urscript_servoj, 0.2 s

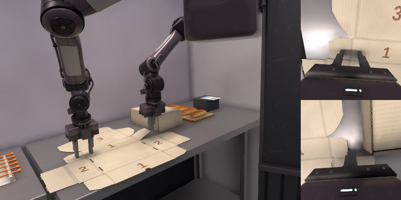R joints 70 33 -117 99 -55 -36 -2, 403 -157 40, 22 -11 -97, -42 -91 1, 0. L joints 73 18 -121 64 -42 -4 -65, 545 121 16, 16 -7 -99, -42 -91 0, 44. Torso joints 931. Base. Camera -93 692 367, 49 -85 -20, -87 -49 -7
servoj([1.2196, 0.5713, -2.0353, 1.7237, -0.9547, -0.6348, -0.0377]) # right
rq_move(255) # right
servoj([1.2732, 0.3182, -2.1057, 1.1120, -0.7306, -0.0740, -1.1411]) # left
rq_move(153) # left
set_torso([0.931])
set_base([0.000, 0.000, 0.0000])

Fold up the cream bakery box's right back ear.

servoj([1.2509, 0.5427, -1.9829, 1.7461, -1.0455, -0.6141, 0.0279]) # right
servoj([1.2637, 0.3117, -2.1086, 1.1001, -0.7237, -0.0726, -1.1434]) # left
set_base([0.000, 0.000, -0.0004])
